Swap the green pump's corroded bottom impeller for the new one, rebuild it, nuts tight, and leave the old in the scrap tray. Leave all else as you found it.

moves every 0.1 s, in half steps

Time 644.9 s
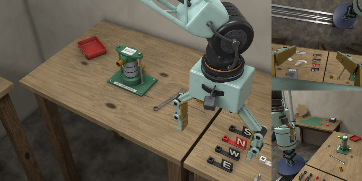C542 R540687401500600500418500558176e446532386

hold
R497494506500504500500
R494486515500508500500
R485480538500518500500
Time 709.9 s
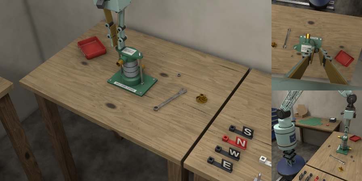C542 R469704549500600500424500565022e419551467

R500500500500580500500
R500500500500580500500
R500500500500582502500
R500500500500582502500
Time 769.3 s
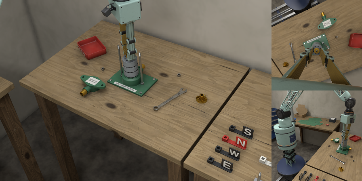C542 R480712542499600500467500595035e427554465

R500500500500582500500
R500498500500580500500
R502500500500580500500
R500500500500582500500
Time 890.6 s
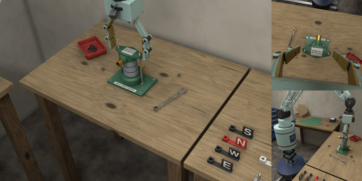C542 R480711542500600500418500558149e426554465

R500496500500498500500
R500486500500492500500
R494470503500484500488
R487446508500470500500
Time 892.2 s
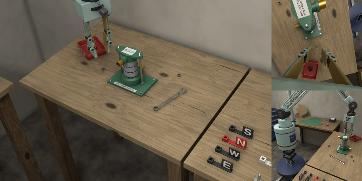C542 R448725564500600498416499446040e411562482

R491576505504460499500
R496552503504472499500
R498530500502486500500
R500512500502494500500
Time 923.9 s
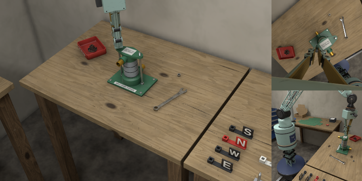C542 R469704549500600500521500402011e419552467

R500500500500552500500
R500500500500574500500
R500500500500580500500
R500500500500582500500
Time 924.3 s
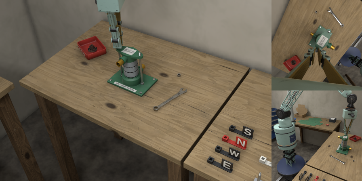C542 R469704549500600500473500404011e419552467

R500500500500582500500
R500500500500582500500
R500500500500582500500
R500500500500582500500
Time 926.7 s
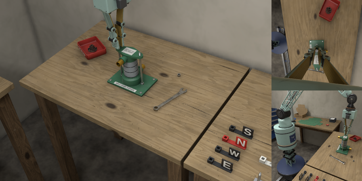C542 R469705549500600500575500566011e419552467

R500500500500582500500
R500502500500582500500
R500502500500582500500
R500502500500582500500
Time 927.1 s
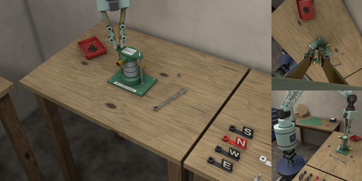C542 R469705549500600500600500509011e419552467

R500502500500580500510
R500502500500556500500
R500500500500524500500
hold
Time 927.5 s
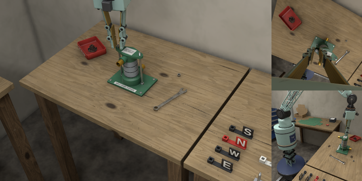C542 R469705549500600500595500469022e419552467

hold
R500500500500474500500
R500502500500442500500
R500500500500422500500
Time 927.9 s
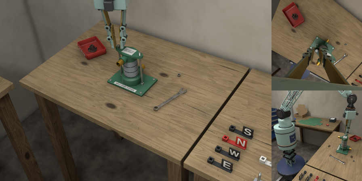C542 R469705549500600500599500488022e419552467

R500500500500418500500
R500500500500418500500
R500500500500418500500
R500500500500418500500
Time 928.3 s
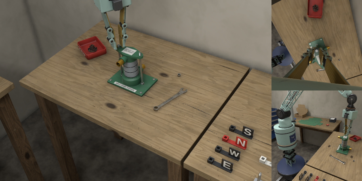C542 R469705549500600500588500548022e419552467

R500500500500418500500
R500500500500418500500
R500500500500418500500
R500500500500418500500
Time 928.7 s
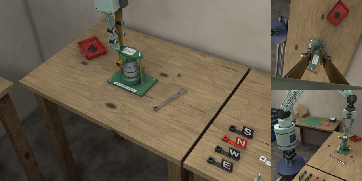C542 R469705549500600500550500587022e419552467

R500500500500418500500
R500500500500418500500
R500500500500418500500
R500500500500420500500
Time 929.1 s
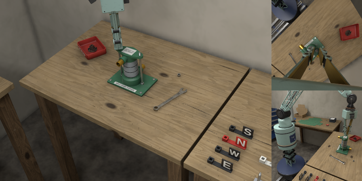C542 R469705549500600500482500598022e419552467

R500500500500420500500
R500500500500418500500
R500500500500418500500
R500500500500418500500
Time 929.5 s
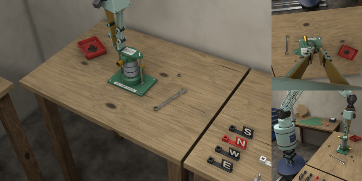C542 R469705549500600500429500570022e419552467

R500500500500418500500
R500500500500418500500
R500500500500418500500
R500500500500418500500
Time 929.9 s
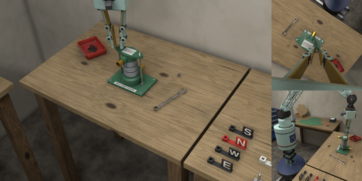C542 R469705549500600500403500523022e419552467

R500500500500420500500
R500500500500420500500
R500498500500418500500
R500500500500418500500
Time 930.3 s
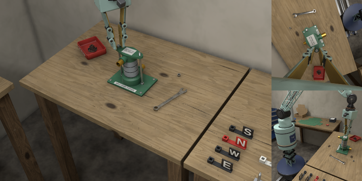C542 R469705549500600500411500455022e419552467

R500500500500418500500
R500500500500418498500
R500500500500418498500
R500500500500418500500
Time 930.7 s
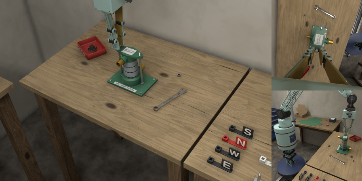C542 R469705549500600500453500412022e419552467

R502500500500418500500
R500500500500418500500
R500500500500424500500
R500500500500450500500
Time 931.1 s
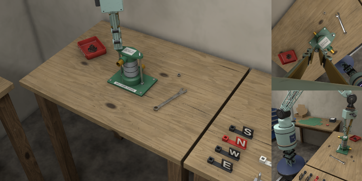C542 R469705549500600500512500401022e419552467

hold
hold
hold
R500500500500500500478
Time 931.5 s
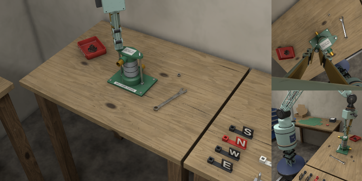C542 R469705549500600500520500402022e419552467

hold
hold
hold
hold
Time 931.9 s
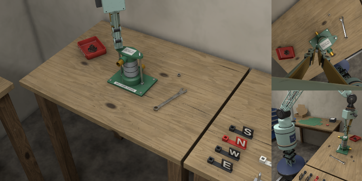C542 R469705549500600500520500402012e419552467

hold
R500500500500504500500
R500500500500532500500
R500500500500562500500
R500500500500578500500
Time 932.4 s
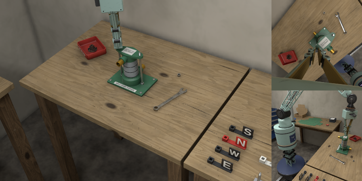C542 R469705549500600500497500400011e419552467

R500500500500582500500
R500500500500582500500
R500500500500582500500
R500500500500582500500
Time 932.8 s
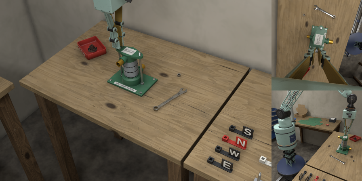C542 R469705549500600500439500421011e419552467

R500500500500580500500
R500500500500580500500
R500500500500582500500
R500500500500582500500
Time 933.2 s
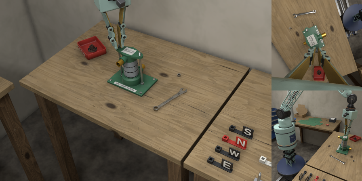C542 R469705549500600499405500470011e419552467

R500500500502582500500
R500500500502582500500
R500502500500580500500
R500502500500580502500
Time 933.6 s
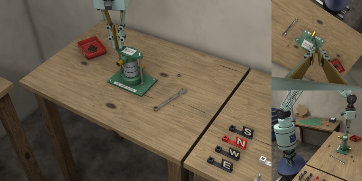C542 R469705549500600500405500531011e419552467

R500502500500582502500
R500502500500582500500
R500502500500576500500
R500500500500568500500
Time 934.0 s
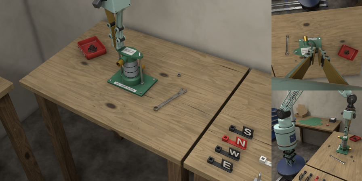C542 R469705549500600500439500579011e419552467

R500500500500560500500
R500500500500558500500
R500500500500556500500
R500500500500556500500
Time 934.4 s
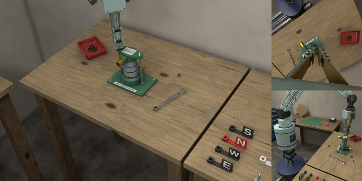C542 R469705549500600500480500598011e419552467

R500500500500558500500
R500500500500558500500
R500500500500546500500
R500500500500522500500
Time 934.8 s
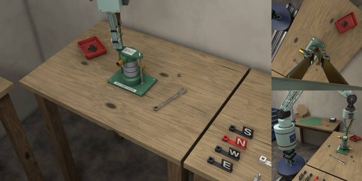C542 R469705549500600500520500598011e419552467

R500500500500506500500
hold
hold
R500500500500500500510
hold
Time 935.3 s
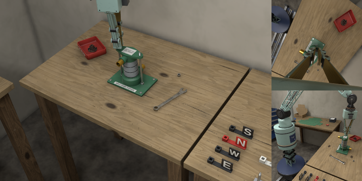C542 R469705549500600500523500597011e419552467

hold
hold
R500494500
R500482500
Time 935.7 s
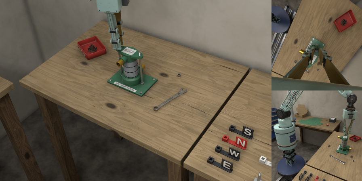C542 R469705549500600500523500597022e419552467

R506470499500494500500
R520464499500480500500
R544472498500466502500
R574492498500454502500
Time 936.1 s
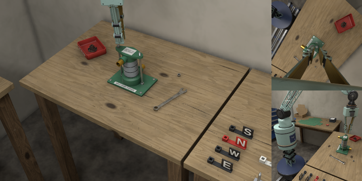C542 R474698549500600500509500600022e420550464

R595512499500446500504
R603530498500440500500
R602538496500438498500
R603548498502438498500
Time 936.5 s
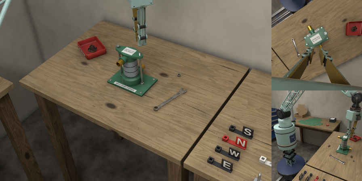C542 R495702548499600500466500594026e433560467

R598554496502440498500
R596560497502440498500
R591566498501438496500
R585572498501438496500
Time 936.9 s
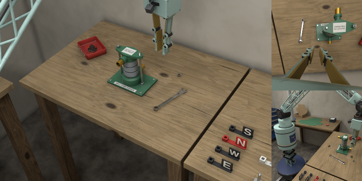C542 R515715547498600499428499569026e448574470

R574576498501440496508
R560582498503444495500
R540574498503454495500
R520552501503468495500
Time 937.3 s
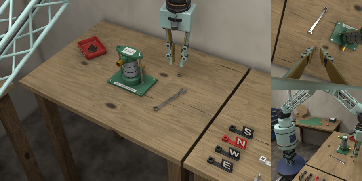C542 R528731546498600499406499534034e458588473

R508532501501482496500
hold
hold
hold
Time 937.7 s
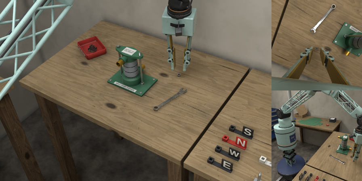C542 R529735547500600500404500526034e459590474

hold
hold
hold
R500512500500500500493
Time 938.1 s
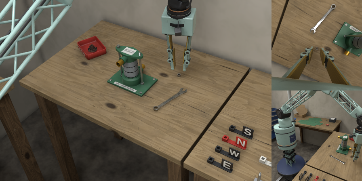C542 R529735547500600500404500527034e459589473

R500524500500500500487
R500538500
R500540500
R500534500
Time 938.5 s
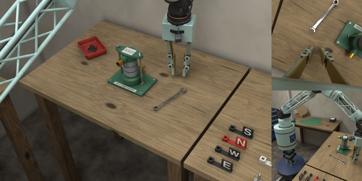C542 R529743547500600500404500527026e460593475

R500522498
R500510498
hold
hold
R500500502500500500479
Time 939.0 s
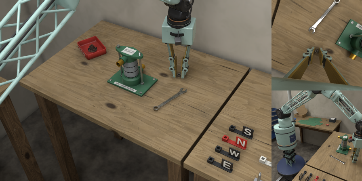C542 R529745546500600500404500527021e461595475

hold
hold
hold
hold
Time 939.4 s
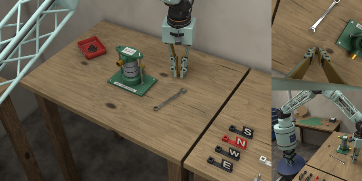C542 R529745547500600500404500527012e461595476

hold
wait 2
R500488498500494500500
R498472498500486500500
R494450497500464500500
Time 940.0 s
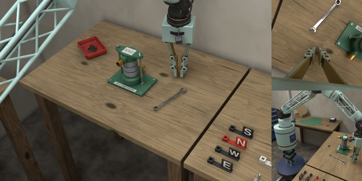C542 R529742546500600500402500522011e460593475

R488436498500440500500
R479430495500428500500
R473434492498426500500
R466438487498428502500
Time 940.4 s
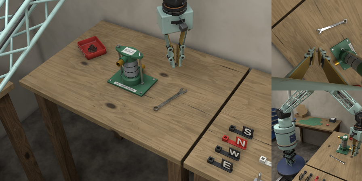C542 R525728545501600501404501472011e455582471

R462440487498428502500
R458442486498426502500
R454446486496426503500
R454448486496428501500
